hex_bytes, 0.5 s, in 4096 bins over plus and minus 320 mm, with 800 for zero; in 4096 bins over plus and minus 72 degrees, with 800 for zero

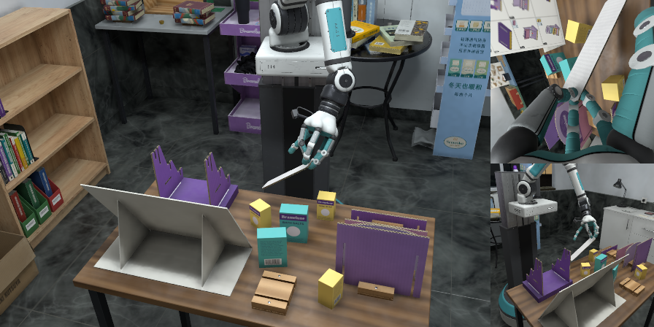R 128 829 1280, -44 76 -49, 89 43 -13, 8, tips 0 2 141, 110 -36 130, 8 15 152, -7 15 151, -35 -11 147. Base. Camera 1035, -3 54 84, 100 6 0

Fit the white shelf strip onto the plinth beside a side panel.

89A70198890B7BF57AFFF800800800800800800800800800800800800800800800800800800
